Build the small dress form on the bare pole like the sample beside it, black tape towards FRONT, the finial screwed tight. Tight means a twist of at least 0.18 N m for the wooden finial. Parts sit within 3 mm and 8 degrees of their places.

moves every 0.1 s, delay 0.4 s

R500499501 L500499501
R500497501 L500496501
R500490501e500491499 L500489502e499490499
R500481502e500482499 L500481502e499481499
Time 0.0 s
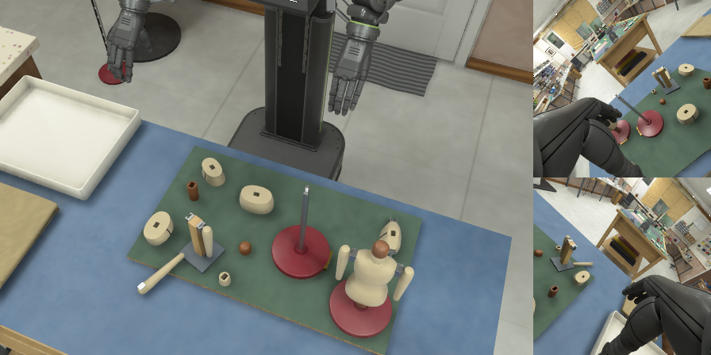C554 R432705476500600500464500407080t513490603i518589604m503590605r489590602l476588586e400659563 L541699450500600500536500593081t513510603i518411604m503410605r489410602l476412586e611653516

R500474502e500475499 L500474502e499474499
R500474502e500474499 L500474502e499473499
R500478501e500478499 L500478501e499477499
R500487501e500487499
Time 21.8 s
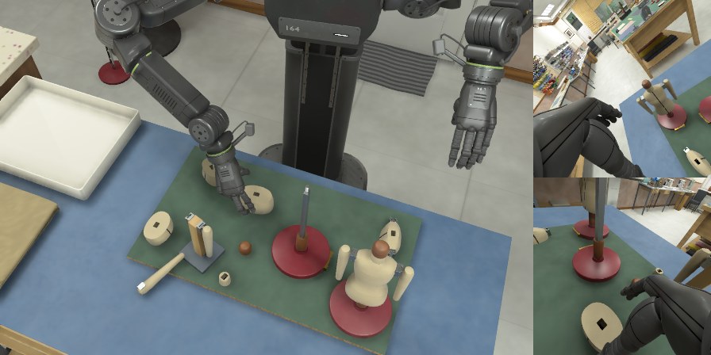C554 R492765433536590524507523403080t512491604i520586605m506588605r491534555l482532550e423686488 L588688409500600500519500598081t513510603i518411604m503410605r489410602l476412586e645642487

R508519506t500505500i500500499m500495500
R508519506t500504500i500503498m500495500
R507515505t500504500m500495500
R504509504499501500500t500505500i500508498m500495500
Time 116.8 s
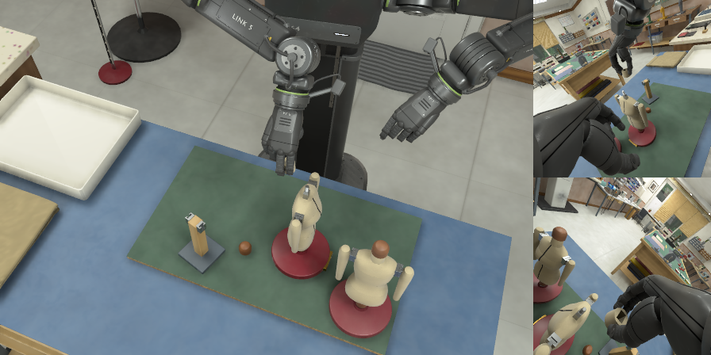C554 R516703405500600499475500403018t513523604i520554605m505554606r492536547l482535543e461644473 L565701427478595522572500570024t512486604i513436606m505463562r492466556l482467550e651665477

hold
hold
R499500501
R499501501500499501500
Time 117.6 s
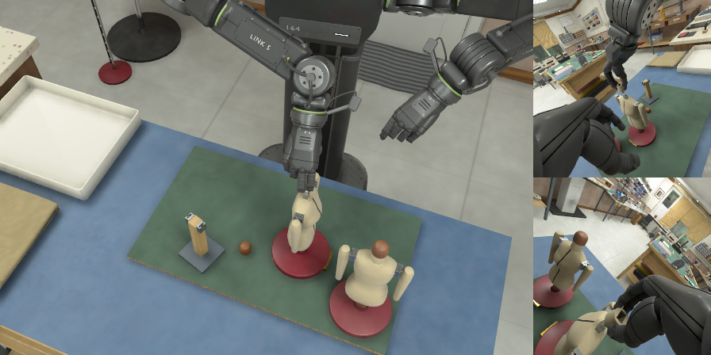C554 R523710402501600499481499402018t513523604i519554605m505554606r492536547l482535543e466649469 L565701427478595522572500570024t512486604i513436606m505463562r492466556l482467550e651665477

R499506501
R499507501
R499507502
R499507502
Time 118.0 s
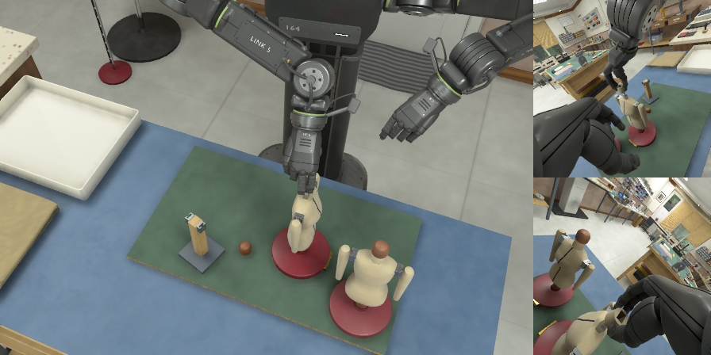C554 R523712402499600498483498401018t513523604i519554605m505554606r492536547l482535543e466649469 L564701427478595522572500570024t512486604i513436606m505463562r492466556l482467550e651665477

R499506501
R499506501
R499506501
R499507501
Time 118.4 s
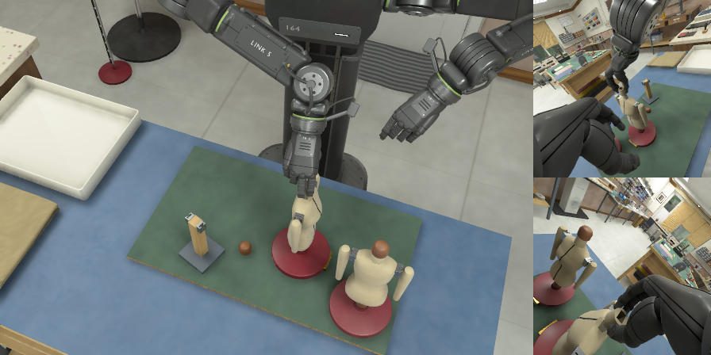C554 R523715402499600498483498401018t513523604i519554605m505554606r492536547l482535543e466651468 L564701427478595522572500570024t512486604i513436606m505463562r492466556l482467550e651665477

R499508500
R499507500
R498507501
R498506501
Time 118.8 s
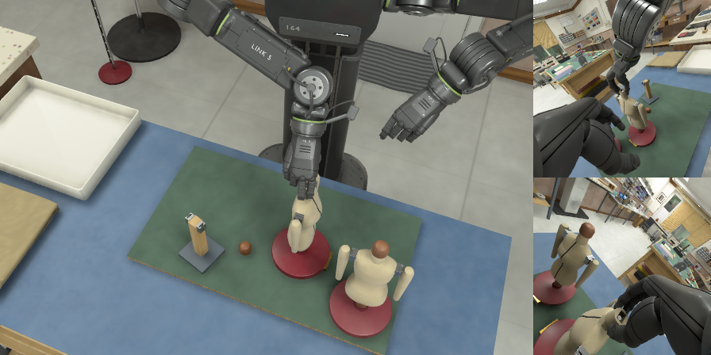C554 R523717402499600498484498401018t513523604i519553605m505553605r492536547l482535543e466652467 L565701427478595522572500570024t512486604i513436606m505463562r492466556l482467550e651665477

R498505501
hold
hold
R499500501
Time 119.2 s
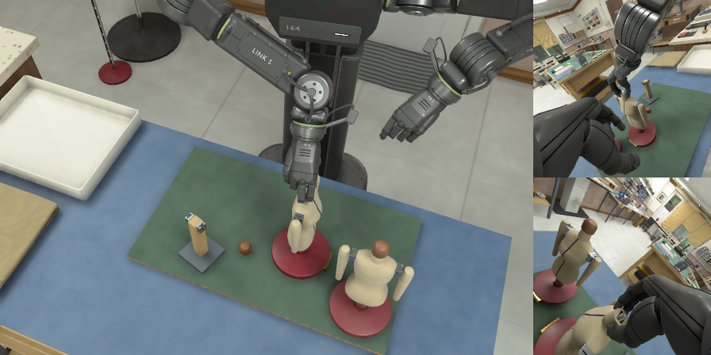C554 R523719402499600498484498401018t513522604i519553605m505553605r492536547l482535543e466653467 L565701427478595522572500570024t512486604i513436606m505463562r492466556l482467550e651665477

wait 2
Ri499493498
Rt501517495
Rt500508498i500497499m500496498
R499500500500499500500t500499500i500500499m500500501
Ri500501500m500501500
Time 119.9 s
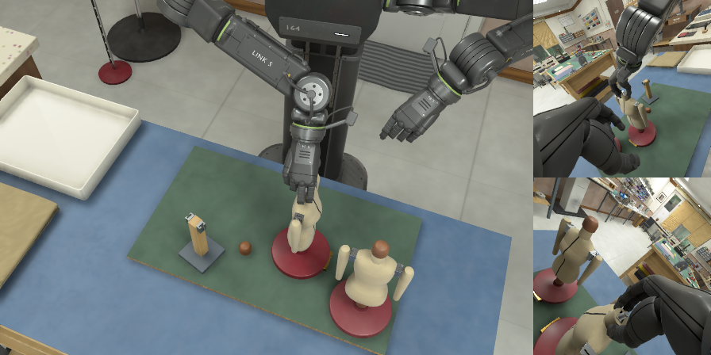C554 R523720402499600498484498401018t513522604i520553605m505553605r492536547l482535543e466654467 L565701427478595522572500570024t512486604i513436606m505463562r492466556l482467550e651665477

Rt500499500i500502500m500502500
R498495502500499500500t500499500i500503501m500503500
R498486502500498499500t500498500i500504500m500504500
R491474508500494498500t500492500i500509501m500510500r500498502l500499502
R482465518500487495500t499492500i500509500m500510500r500498505l500499504
R468464529500482493500t499495500i500507500r500499505l501498504e443488531
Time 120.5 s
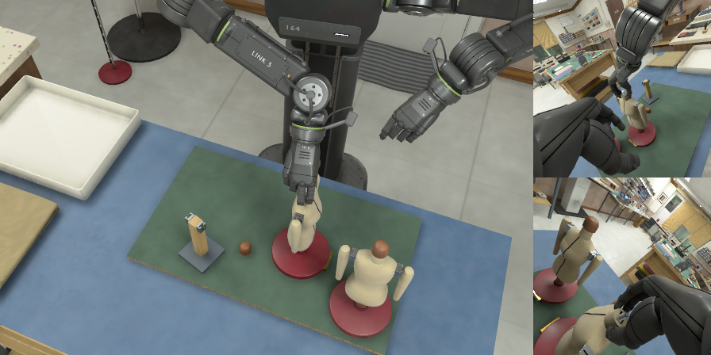C554 R523720402499600498485498401023t513519605i520555605m505555606r492536547l482535543e466654467 L564701427478595522572500570024t512486604i513436606m505463562r492466556l482467550e651665477

R457468539500479492500r500500503l500500502e431494541
R449477545501479492500r500500502l501499502e426504548
R446486549502479492500r500500502e427515553
R445497549503479492500l500500501e432525556
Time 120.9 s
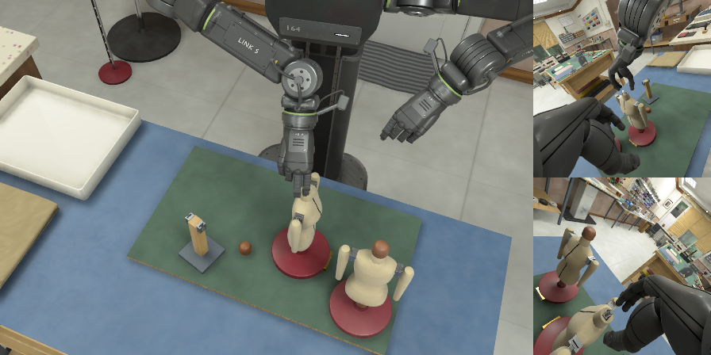C554 R519712405503600498494498400039t513512605i520564605m505565606r492534551l482534546e460651470 L565701427478595522572500570024t512486604i513436606m505463562r492466556l482467550e651665477

R446508549503479492500r500500502l500500501e439535557
R447518547503480493500l500500501e448540557
R449527546504480493500l500500501e457543556
R452532543504480493500l500500501
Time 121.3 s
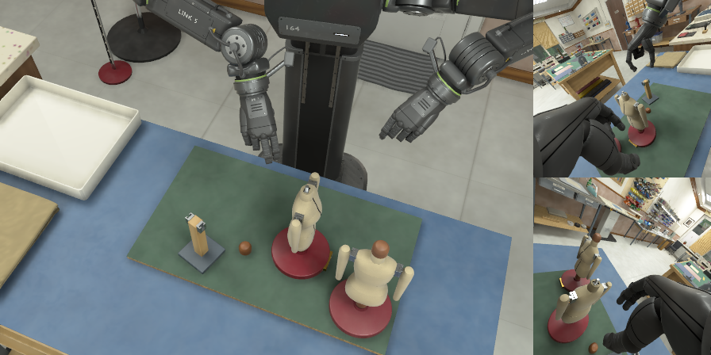C554 R502704420512599501519498402042t512511605i520566605m505566606r492534554l482532548e435651486 L564701427478595522572500570024t512486604i513436606m505463562r492466556l482467550e651665477

R455536540505480493500
R464531533505481494500
R475523523504483495500
R487513513503488497500
